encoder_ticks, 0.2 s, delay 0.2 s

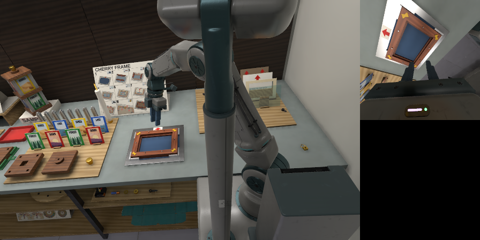R joints -53 24 -12 96 23 65 83, 381 389 169, -22 17 -96, -78 -62 7, 32. Torso joints 445. Base. Camera -361 178 768, 77 10 -63, 3 -99 -13
1448,2325,1910,3144,2310,2786,2992,32,445,0,0,2048

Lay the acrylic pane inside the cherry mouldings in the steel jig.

1550,2308,1849,3177,2284,2837,2926,32,445,0,0,2048
